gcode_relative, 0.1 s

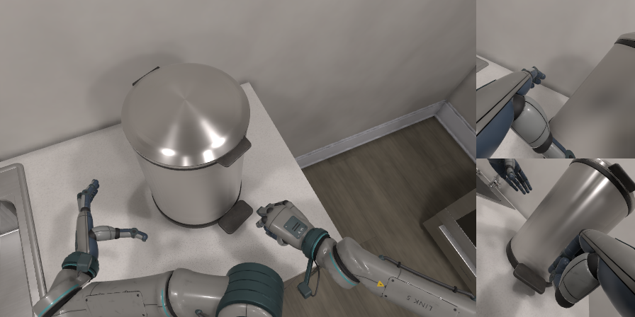R 402 303 1046, 16 45 -88, 29 83 48, 0, tips 21 45 80, 18 50 119, 6 36 86, -9 31 78, -19 32 71. L 305 589 1101, 86 -37 -35, -40 -92 0, 93, tips 15 37 105, 21 -131 99, 4 -133 103, -13 -132 99, -32 -124 77. Camera 126 283 1829, 46 15 -87, 38 -92 4

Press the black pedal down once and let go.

M2
